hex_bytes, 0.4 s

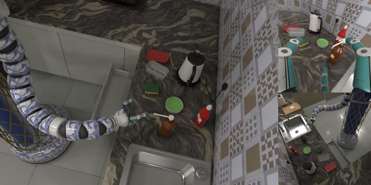R 96 1128 571, 80 26 54, 48 27 -83, 122, tips 0 -71 148, 59 34 148, -59 34 148. Camera 2254, 8 85 52, 100 -9 0

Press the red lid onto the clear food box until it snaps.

8FC4DDB1A6EC69279E1878007917E189C85F7E07648587E0
